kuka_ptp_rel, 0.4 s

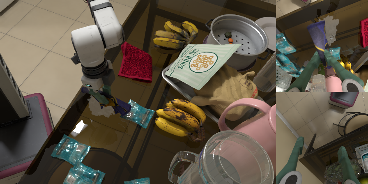R joints 52 6 61 11 -110 13, 562 -212 981, 0 0 -100, 0 100 0, 100. L joints -8 45 97 -144 78 -135, 322 400 842, 16 14 -98, -66 75 0, 2. Torso joints 854. Camera 693 277 1459, -48 30 -83, 40 91 10

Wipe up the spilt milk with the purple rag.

R: PTP_REL {A1 -0.11, A2 -0.01, A3 0.26, A4 -0.01, A5 -0.13, A6 0.02}
L: PTP_REL {A1 13.10, A2 -2.16, A3 -15.52, A4 -3.15, A5 -2.96, A6 -6.56}
L: GRIP(5.6)
